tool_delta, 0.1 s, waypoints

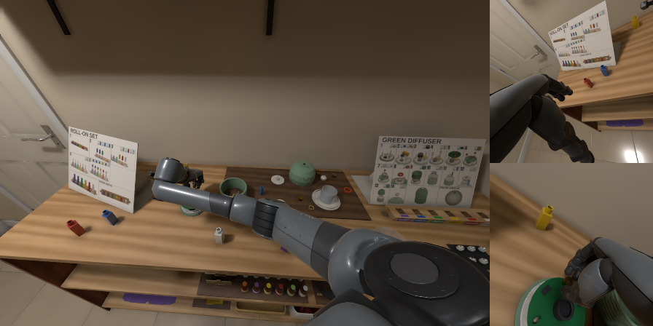R -225 545 512, 1 100 -1, 29 0 96, 19, tips 17 29 124, 25 64 124, 6 64 125, -13 41 66. L -547 320 72, -1 100 -1, 43 -1 -91, 96, tips 17 13 122, 29 -106 123, 6 -107 125, -18 -107 121. Base. Head -25 38. Camera 612, 0 62 79, 100 0 0

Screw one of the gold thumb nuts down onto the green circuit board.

R499500500501501427499t500500500i500499500m500500500r500500501 L501500500501501500500 B500500500 E501500
